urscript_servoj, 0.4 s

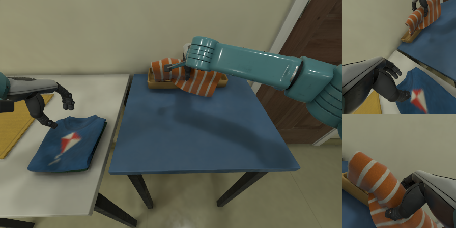R joints 105 18 -89 82 30 -67 76, 745 -51 118, 40 0 -92, 92 0 40, 50, tips 16 4 124, 21 68 126, 4 69 126. L joints -28 100 56 134 74 -66 49, 486 302 128, -1 0 -100, -99 14 1, 49, tips 15 -15 124, 21 -79 125, 4 -79 125. Torso joints 135. Base. Head 1 48. Camera 229 1 422, 67 1 -74, 2 -100 0
servoj([1.8291, 0.3091, -1.5453, 1.4271, 0.5185, -1.1779, 1.3293]) # right
rq_move(124) # right
set_thumb([0.016, 0.004, 0.124]) # right
set_index([0.021, 0.068, 0.126]) # right
set_middle([0.004, 0.069, 0.126]) # right
servoj([-0.4940, 1.7407, 0.9698, 2.3440, 1.2978, -1.1564, 0.8635]) # left
rq_move(124) # left
set_thumb([0.015, -0.015, 0.124]) # left
set_index([0.021, -0.079, 0.125]) # left
set_middle([0.004, -0.079, 0.125]) # left
set_torso([0.135])
set_base([0.000, 0.000, 0.0000])
set_head([0.0183, 0.8386])

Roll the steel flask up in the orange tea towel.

servoj([1.7517, 0.3965, -1.5962, 1.7297, 0.4349, -1.3422, 1.4913]) # right
rq_move(163) # right
set_thumb([0.017, 0.037, 0.120]) # right
set_index([0.020, 0.045, 0.118]) # right
set_middle([0.005, 0.056, 0.121]) # right
servoj([-0.4939, 1.7411, 0.9696, 2.3447, 1.2965, -1.1571, 0.8644]) # left
rq_move(123) # left
set_thumb([0.016, -0.014, 0.124]) # left
set_base([0.000, 0.000, 0.0001])
